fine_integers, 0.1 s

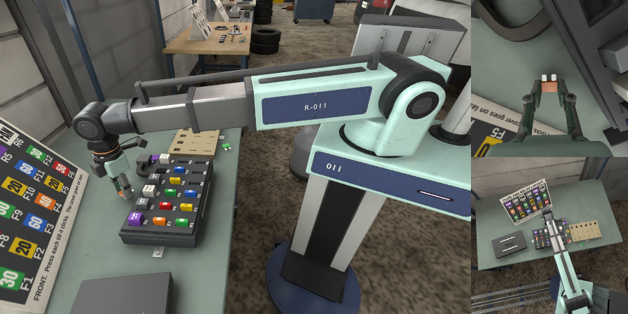R 355 -590 34, 0 0 -100, 19 98 0, 28. Base. Camera 646 -88 537, -71 -35 -62, -44 90 0
35468,-58986,3357,-2935,-31274,29,2837,0,0,0

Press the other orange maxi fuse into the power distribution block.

35761,-59438,2757,2404,-31323,30,2504,21,10,1
